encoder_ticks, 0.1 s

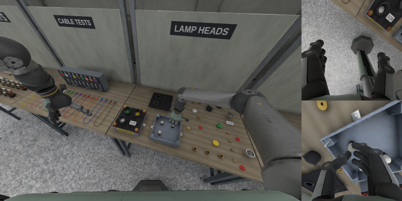R joints 79 28 -109 75 -65 -3 -5, 570 -197 85, 0 0 -100, -80 60 0, 4, tips 0 -10 145, 23 9 148, 0 12 147, -23 5 145. L joints 149 63 -142 121 -81 22 -122, 425 381 391, -1 0 -100, 17 -98 0, 126, tips 0 76 145, 23 -74 147, 0 -74 147, -23 -74 147. Torso joints 924. Base. Camera 136 1 801, 69 -1 -73, -1 -100 0
2949,2366,811,2903,1310,2009,1991,4,0,-10,145,23,9,148,0,12,147,-23,5,145,3746,2767,431,3423,1124,2296,659,126,0,76,145,23,-74,147,0,-74,147,-23,-74,147,924,0,0,2048

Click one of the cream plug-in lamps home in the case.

2949,2366,811,2903,1310,2009,1991,3,0,-9,145,23,5,145,0,11,147,-23,4,144,3746,2767,431,3423,1123,2296,659,126,0,76,145,23,-74,147,0,-74,147,-23,-74,147,924,0,0,2048
